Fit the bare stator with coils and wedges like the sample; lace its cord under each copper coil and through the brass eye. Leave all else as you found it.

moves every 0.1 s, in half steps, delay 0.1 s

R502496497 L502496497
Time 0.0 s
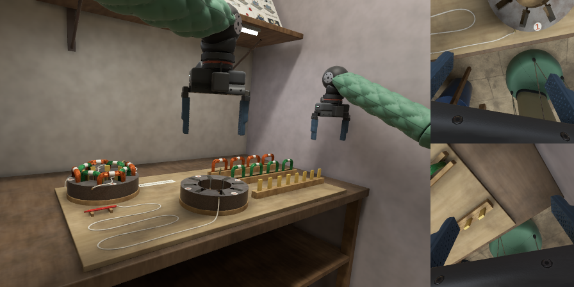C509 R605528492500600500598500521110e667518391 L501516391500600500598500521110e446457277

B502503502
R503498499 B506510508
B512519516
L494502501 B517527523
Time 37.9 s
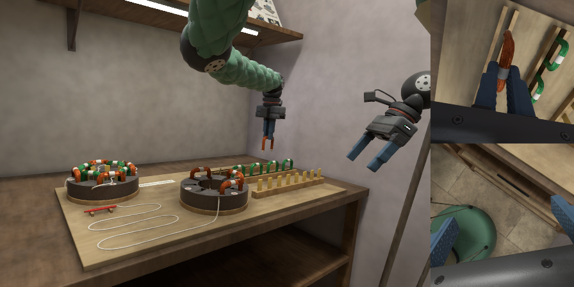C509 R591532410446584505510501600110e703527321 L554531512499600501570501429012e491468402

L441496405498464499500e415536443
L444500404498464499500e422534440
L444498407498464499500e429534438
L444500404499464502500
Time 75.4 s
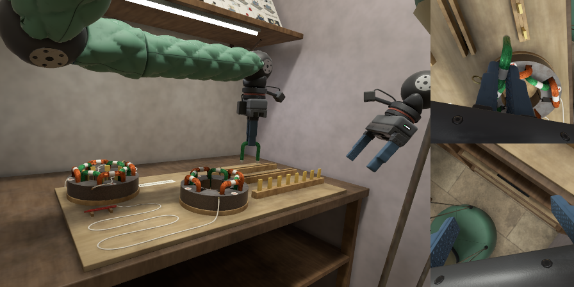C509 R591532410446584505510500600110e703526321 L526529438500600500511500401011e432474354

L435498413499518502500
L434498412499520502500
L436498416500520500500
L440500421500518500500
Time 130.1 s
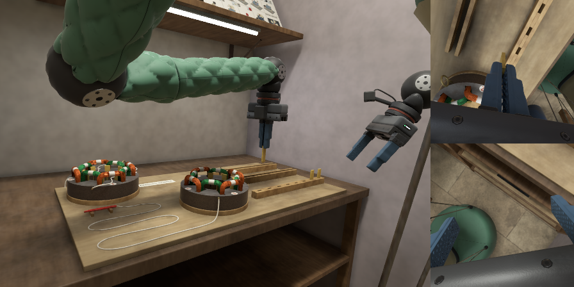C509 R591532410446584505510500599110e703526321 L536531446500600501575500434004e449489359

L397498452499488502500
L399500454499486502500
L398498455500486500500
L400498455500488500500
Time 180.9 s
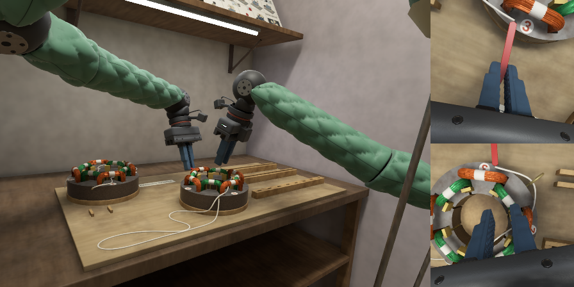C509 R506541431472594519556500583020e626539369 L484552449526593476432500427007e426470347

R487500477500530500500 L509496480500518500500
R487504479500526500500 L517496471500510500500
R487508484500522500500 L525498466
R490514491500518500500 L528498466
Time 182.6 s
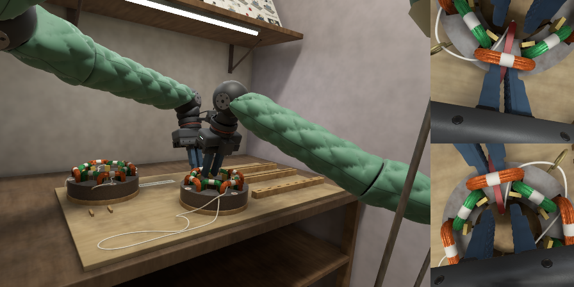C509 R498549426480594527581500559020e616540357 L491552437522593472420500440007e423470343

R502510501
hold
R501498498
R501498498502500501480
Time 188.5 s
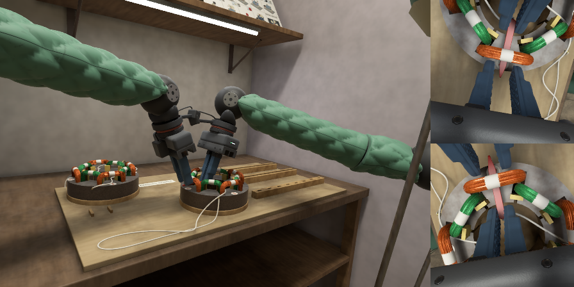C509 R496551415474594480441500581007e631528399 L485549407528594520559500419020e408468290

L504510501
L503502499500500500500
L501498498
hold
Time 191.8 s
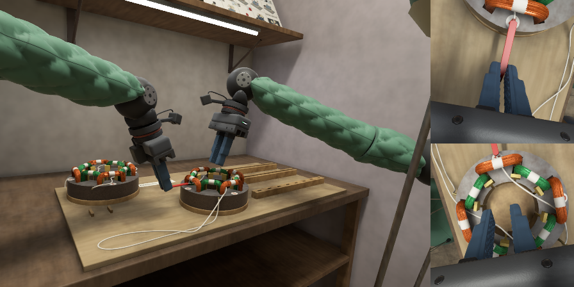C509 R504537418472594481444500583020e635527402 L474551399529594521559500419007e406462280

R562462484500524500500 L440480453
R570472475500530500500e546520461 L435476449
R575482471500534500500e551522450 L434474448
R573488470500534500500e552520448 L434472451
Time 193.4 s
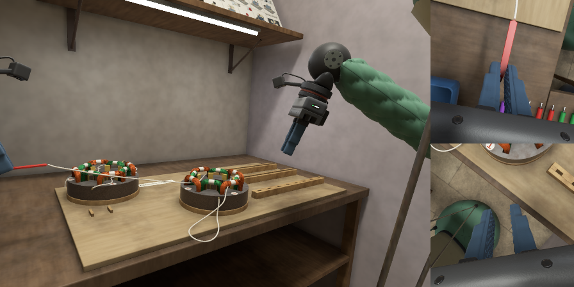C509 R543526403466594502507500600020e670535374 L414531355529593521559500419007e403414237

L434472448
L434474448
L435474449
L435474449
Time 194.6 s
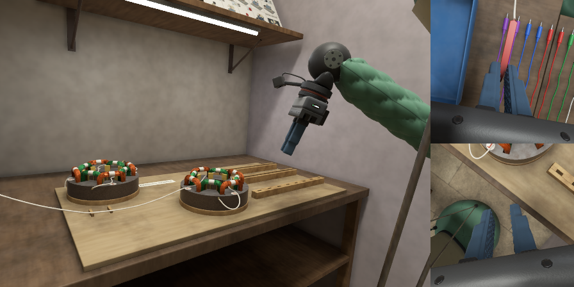C509 R543526403466594502507500600020e670535374 L377518327529593521559500419007e410394223

hold
L504496498
hold
hold
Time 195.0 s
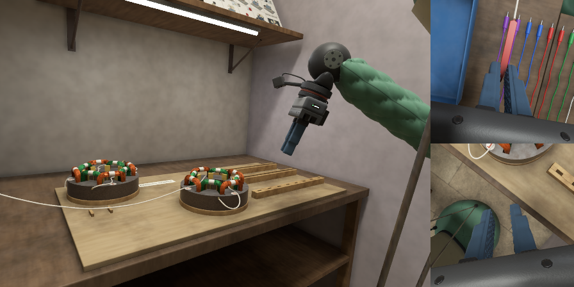C509 R543526403466594502507500600020e670535374 L376518327529594521559500419007e410394223

hold
hold
hold
L512500503
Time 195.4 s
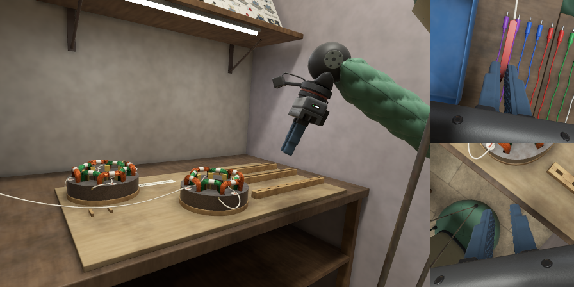C509 R543526403466594502507500600020e670535374 L376518327529593521559500419007e410394223

L523506508
L540514515
L556520521
L573524527
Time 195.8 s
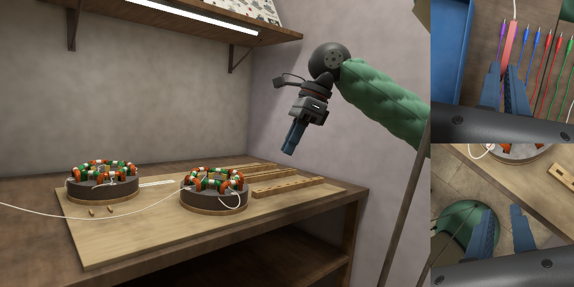C509 R543526403466594502507500600020e670535374 L382521329529594521559500419007e410395224

L584530533
L587534532
L586532534
L587532535
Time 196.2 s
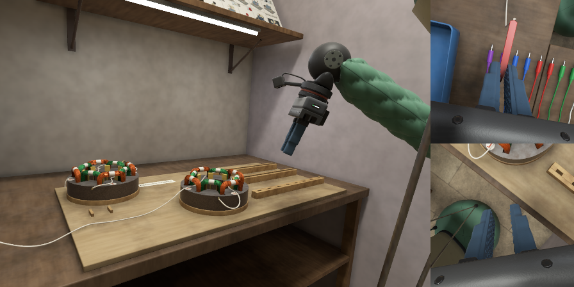C509 R543526403466594502507500600020e670535374 L400528336528594521559500419007e408399227

L586534534
L589534533
L589532533
L587532532
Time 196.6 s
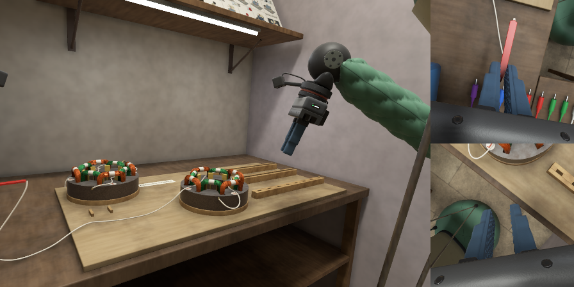C509 R543526403466594502507500600020e670535374 L418536344529594521559500419007e405407232

L583532534
L581532538
L574532540
L566534545
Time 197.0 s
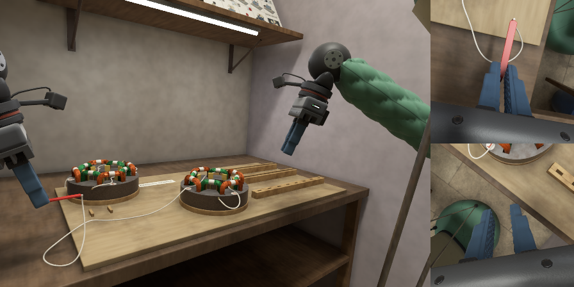C509 R543526403466594502507500600020e670535374 L436544352529593521559500419007e403418238

L554532548
L543530551
L534528554e495558550
L515522553
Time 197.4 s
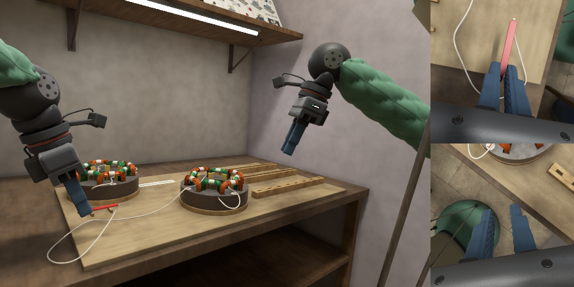C509 R543526403466594502507500600020e669535374 L446551362529593521559500419007e402433247

L496516555
L480512554
L470508552
L464508553
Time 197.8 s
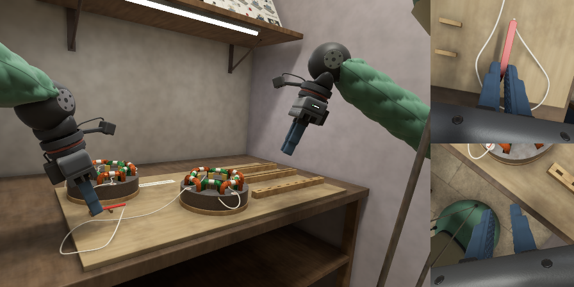C509 R543526403466594502507500600020e669535374 L444556376529593521559500419007e402442257

L464508550
L468510544
L477512535
L484514523
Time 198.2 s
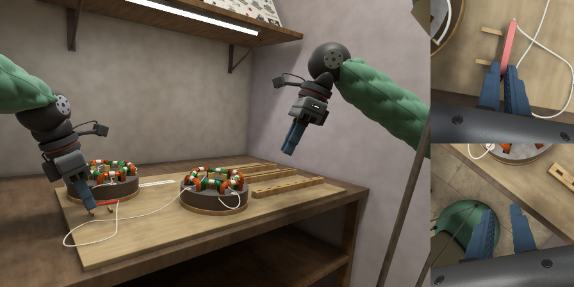C509 R543526403466594502507500600020e669535374 L436559386529593521559500419007e402448264

L493512514
L496512507
L499508502
L500504500
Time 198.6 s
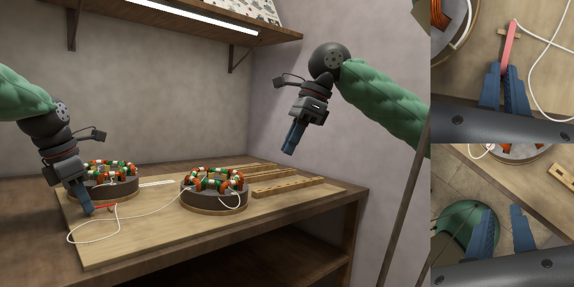C509 R543526403466594502507500600020e669535374 L434562389529593521559500419007e402451267

L503502499
hold
L503498499500500500515
hold
hold
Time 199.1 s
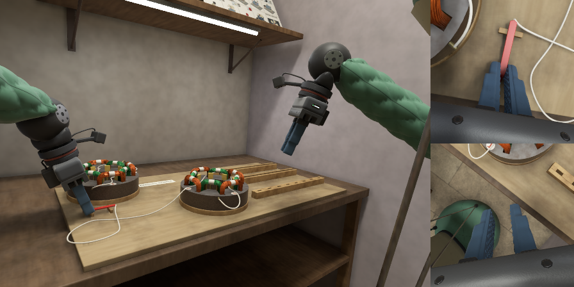C509 R543526403466594502507500600020e669535374 L434563390529593521559500419007e403452268

R503498499
hold
hold
L502482497
L499462494
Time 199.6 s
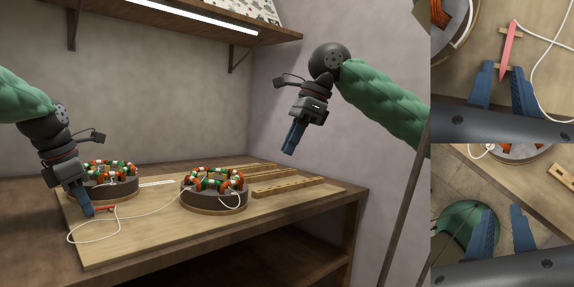C509 R543526403466594502507500600020e669535374 L434563390529593521559500419022e403452268

L498444489
L503434485
L511424476
L521418466
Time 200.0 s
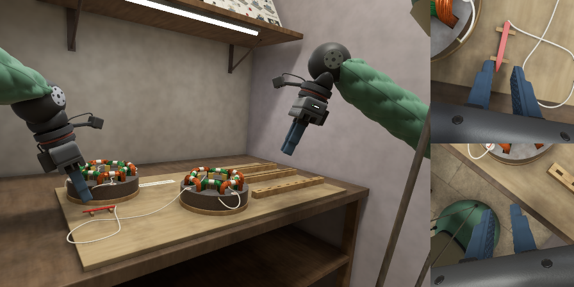C509 R543526403466594502507500600020e670535374 L433553388529593521559500419022e401446263

L525420463
L524428468
L521442476
L517460482
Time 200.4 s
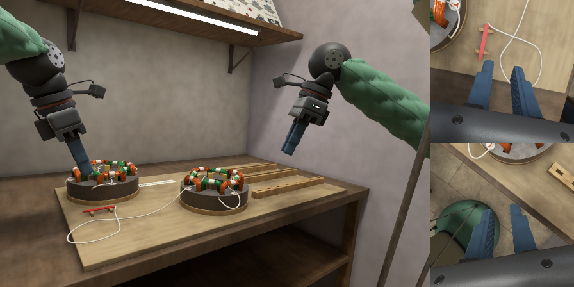C509 R543526403466594502507500600020e670535374 L438536380528594521559500419022e400435255

L509478490
hold
L503496499
hold
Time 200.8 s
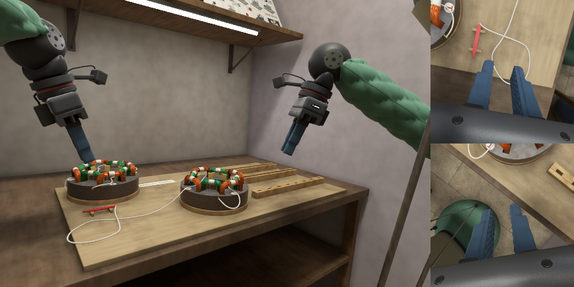C509 R543526403466594502507500600020e669535374 L440531378529594521559500419022e400432252

hold
hold
hold
hold
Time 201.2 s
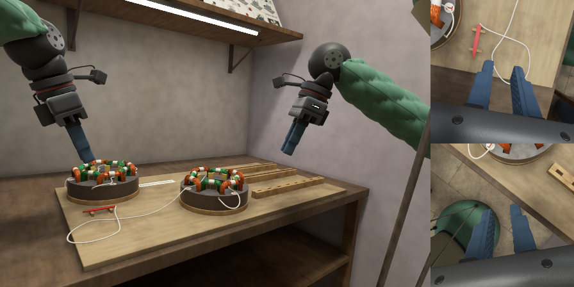C509 R543526403466594502507500600020e669535374 L440531378529593521559500419022e400432252

hold
hold
hold
hold
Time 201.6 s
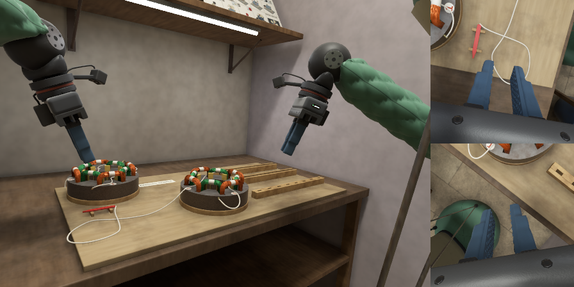C509 R543526403466594502507500600020e669535374 L440531378529593521559500419022e400432252

done
